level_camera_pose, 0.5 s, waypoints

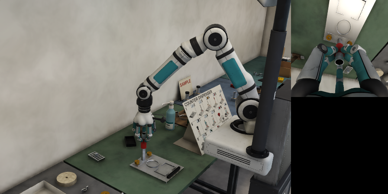R 15 802 1466, 1 100 1, -96 1 -28, 23, tips 0 -20 146, 19 -6 146, 12 15 146, -11 16 147, -19 -6 146. Base. Camera 943, 1 37 93, 100 -3 0
R504701617501600501404501472023t500500500i500500500m500500500r500500500l500500500 B500500500

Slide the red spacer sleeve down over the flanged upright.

R504716617501600501404501472009t501514493i485506492m488487491r513483488l517504491
